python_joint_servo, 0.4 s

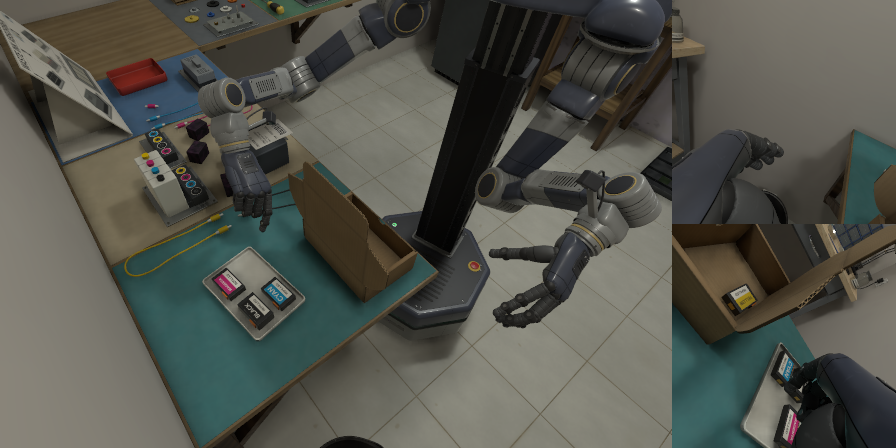R joints 46 57 -52 72 75 -81 -76, 593 -256 922, 32 -6 -94, 20 98 0, 50, tips 15 2 125, 15 92 126, 6 43 74, -10 40 66, -21 39 59. L joints -17 26 54 116 30 -97 16, 499 233 993, 33 -71 -62, -90 -43 0, 96, tips 15 12 123, 21 -106 124, 4 -106 125, -13 -107 122, -28 -104 102. Torso joints 563. Base. Camera 930 191 1562, -52 -35 -78, -57 82 1
right.servo_j([0.810, 1.002, -0.901, 1.259, 1.302, -1.408, -1.326])
right.gripper.move(0.050)
right.move_thumb(0.015, 0.002, 0.125)
right.move_index(0.015, 0.092, 0.126)
right.move_middle(0.006, 0.043, 0.074)
right.move_ring(-0.010, 0.040, 0.066)
right.move_little(-0.021, 0.039, 0.059)
left.servo_j([-0.297, 0.458, 0.951, 2.027, 0.519, -1.687, 0.281])
left.gripper.move(0.096)
left.move_thumb(0.015, 0.012, 0.123)
left.move_index(0.021, -0.106, 0.124)
left.move_middle(0.004, -0.106, 0.125)
left.move_ring(-0.013, -0.107, 0.122)
left.move_little(-0.028, -0.104, 0.102)
torso.move(0.563)
base.move(0.000, 0.000, 0.000)

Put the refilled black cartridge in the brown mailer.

right.servo_j([0.509, 1.108, -0.871, 0.942, 1.291, -1.259, -1.357])
right.gripper.move(0.051)
right.move_thumb(0.015, 0.003, 0.125)
right.move_index(0.015, 0.091, 0.125)
left.servo_j([-0.296, 0.459, 0.951, 2.027, 0.520, -1.689, 0.280])
